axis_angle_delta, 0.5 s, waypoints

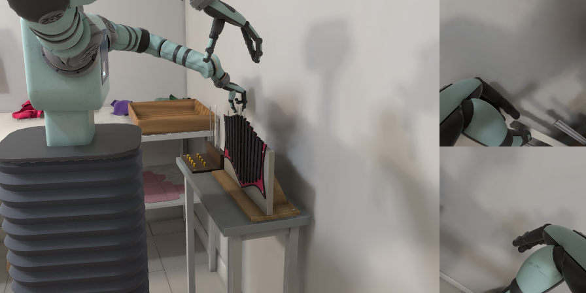R 359 -334 483, 0 0 -100, 100 0 0, 81, tips 13 -10 103, 18 89 104, 3 90 105. L 516 409 209, 9 2 -100, -96 -25 -9, 9, tips 13 -24 104, 13 -55 106, 5 -36 62. Base. Camera 201 -1249 581, 14 95 -29, 99 -15 0

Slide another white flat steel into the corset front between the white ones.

right position: 0.0 0.0 0.0; thumb: 0.0 0.0 0.0
left position: 0.0 0.0 0.0; gripper: 0.0; thumb: 0.0 -0.9 0.0; index: 0.1 1.1 0.0; middle: 0.0 0.0 0.0
base: 0.0 0.0 0.0
